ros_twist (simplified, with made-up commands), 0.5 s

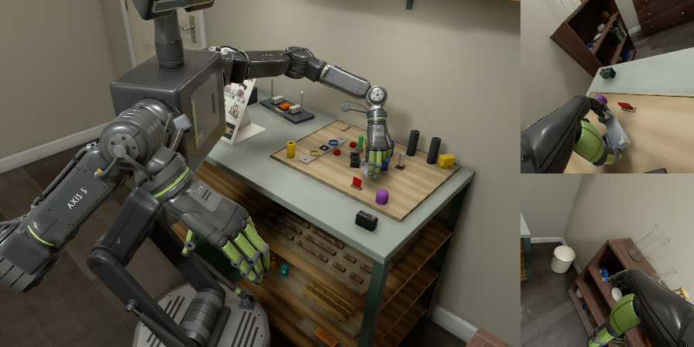R 316 -462 358, 0 0 -100, 100 0 0, 96, tips 15 -12 123, 21 106 124, 4 106 125, -13 107 122, -28 104 102. L 522 334 68, 0 0 -100, -25 97 0, 66, tips 15 -7 125, 24 -89 125, 6 -87 125, -10 -40 62, -21 -39 56. Base. Camera 495 -877 801, -23 80 -55, 96 27 -1

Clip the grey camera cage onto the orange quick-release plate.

right_twist: {linear: {x: -0.002, y: 0.001, z: 0.001}, angular: {x: 0.00, y: 0.00, z: 0.00}}
right_gripper: {position: 0.096}
right_thumb: {thumb_x: 0.000, thumb_y: 0.000, thumb_z: 0.000}
right_index: {index_x: 0.000, index_y: 0.000, index_z: 0.000}
right_middle: {middle_x: 0.000, middle_y: 0.000, middle_z: 0.000}
right_ring: {ring_x: 0.000, ring_y: 0.000, ring_z: 0.000}
right_little: {little_x: 0.000, little_y: 0.000, little_z: 0.000}
left_twist: {linear: {x: -0.110, y: 0.126, z: 0.195}, angular: {x: 0.01, y: -0.01, z: 1.24}}
left_gripper: {position: 0.051}
left_thumb: {thumb_x: 0.001, thumb_y: 0.011, thumb_z: 0.006}
left_index: {index_x: -0.001, index_y: -0.007, index_z: 0.002}
left_middle: {middle_x: -0.001, middle_y: -0.008, middle_z: 0.002}
left_ring: {ring_x: -0.002, ring_y: -0.001, ring_z: -0.006}
left_little: {little_x: -0.001, little_y: 0.000, little_z: -0.003}
cmd_vel: {linear: {x: 0.000, y: 0.000}, angular: {z: 0.000}}
